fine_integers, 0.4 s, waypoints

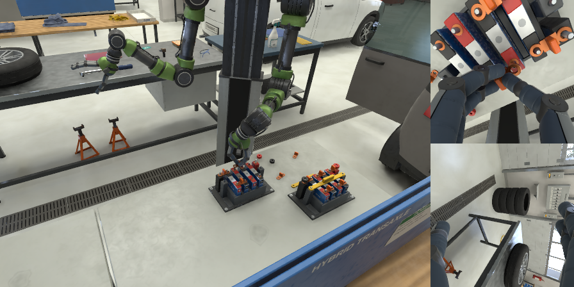R 337 -673 389, 44 -76 -47, 24 -41 88, 126, tips 0 -75 146, 12 74 147, -12 74 147. L 473 71 149, -4 6 -100, 0 -100 -6, 0, tips 0 8 145, 12 -5 145, -12 -10 147. Base. Camera 1377 127 911, -79 -14 -60, -20 98 3
33719,-67259,38858,20066,5413,3184,12610,0,-7486,14558,1152,7369,14672,-1152,7369,14672,47311,7136,14877,-30831,-93,622,0,0,811,14515,1152,-545,14526,-1152,-984,14697,0,0,0

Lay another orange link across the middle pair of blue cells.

33721,-67267,38854,20058,5414,3180,12610,0,-7483,14560,1151,7360,14675,-1152,7360,14675,47380,7148,12790,-30786,51,584,0,0,508,14394,1152,-516,14538,-1151,-389,14488,8,4,1
